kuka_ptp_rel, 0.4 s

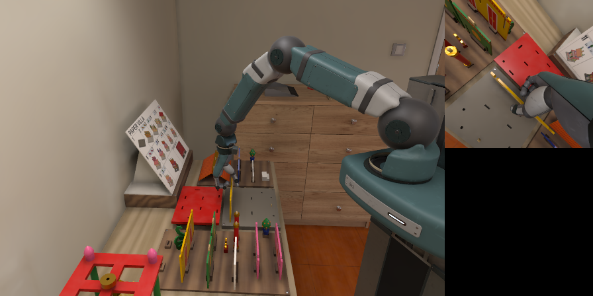R joints 66 65 79 36 -46, 261 -491 112, -56 20 -80, 75 -28 -60, 9, tips 15 41 124, 22 63 94, 5 66 99. Torso joints 785. Base. Camera 642 480 745, -30 -86 -42, -94 33 -1

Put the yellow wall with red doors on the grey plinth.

PTP_REL {A1 -4.38, A2 -5.23, A3 4.34, A4 0.74, A5 4.82}
GRIP(9.2)
